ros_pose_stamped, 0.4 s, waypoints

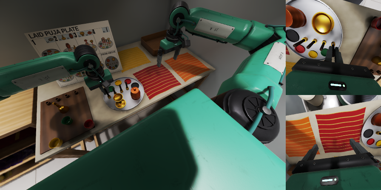R 430 -399 907, 0 0 -100, 0 100 0, 110. L 470 -26 834, 0 0 -100, 1 100 0, 9. Base. Head -32 57. Camera 114 -39 1259, 46 -29 -84, -53 -85 0
right_pose: {position: {x: 0.4302, y: -0.3990, z: 0.9070}, orientation: {x: 0.000, y: -1.000, z: -0.001, w: 0.001}}
right_gripper: {position: 0.1100}
left_pose: {position: {x: 0.4700, y: -0.0256, z: 0.8342}, orientation: {x: 0.004, y: 1.000, z: 0.000, w: 0.000}}
left_gripper: {position: 0.0090}
base: {forward: 0.0000, left: 0.0000, turn_left: 0.000}
head: {pan: -0.555, tilt: 0.996}

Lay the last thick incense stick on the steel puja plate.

right_pose: {position: {x: 0.4302, y: -0.3992, z: 0.9069}, orientation: {x: 0.000, y: -1.000, z: -0.001, w: 0.001}}
left_pose: {position: {x: 0.4704, y: -0.0263, z: 0.8312}, orientation: {x: 0.004, y: 1.000, z: 0.000, w: 0.000}}
left_gripper: {position: 0.0066}
base: {forward: 0.0001, left: 0.0001, turn_left: 0.000}
